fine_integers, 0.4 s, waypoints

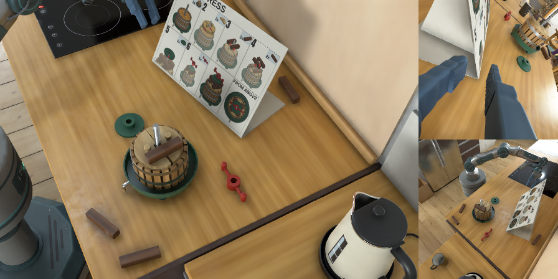R 644 274 113, 24 -85 -46, -87 -40 28, 33. Base. Camera 549 -942 1166, 14 56 -81, 97 -24 1
64371,27369,11338,19367,-10243,9135,3275,0,0,0

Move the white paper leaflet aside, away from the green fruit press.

66062,26875,9943,19021,-8421,8955,3275,-1,2,0
